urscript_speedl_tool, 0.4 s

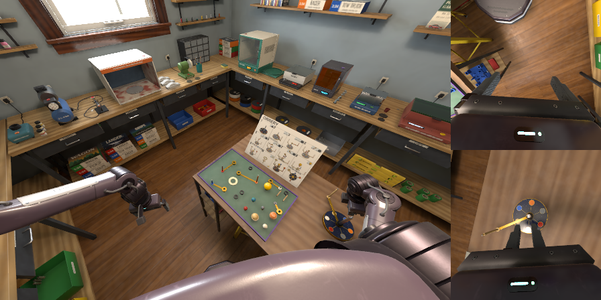R 560 679 246, 33 94 -9, -39 5 -92, 22. L -331 715 250, 0 100 0, -97 0 -26, 110. Base. Camera 854, 0 75 67, 100 0 0

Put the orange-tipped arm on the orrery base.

speedl(in_tool([-0.012, 0.000, -0.009, -0.13, -0.05, 1.34]), a=5) # right
rq_move(203) # right
speedl(in_tool([0.000, 0.000, 0.000, 0.00, 0.00, 0.00]), a=5) # left
rq_move(0) # left
set_base([0.000, 0.000, 0.000])
